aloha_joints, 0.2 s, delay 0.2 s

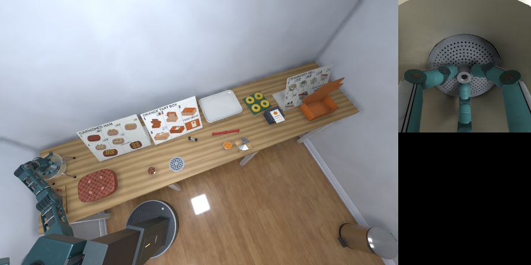R joints 32 62 41 -15 -66 -157, 616 -365 97, 0 0 -100, -59 81 0, 25, tips 0 -21 152, 18 10 152, -18 11 152. Torso joints 675. Base. Camera -498 -305 1293, 9 -39 -92, -99 -17 -2
[0.557, 1.089, 0.713, -0.264, -1.150, -2.734, 0.17, 0.000, -0.021, 0.152, 0.018, 0.010, 0.152, -0.018, 0.011, 0.152, 0.675, 0.000, 0.000, 0.000]

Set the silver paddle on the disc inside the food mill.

[0.563, 1.016, 1.074, -0.246, -1.305, -2.783, 0.31, 0.000, -0.031, 0.153, 0.026, 0.015, 0.152, -0.027, 0.016, 0.153, 0.675, 0.000, 0.000, 0.001]
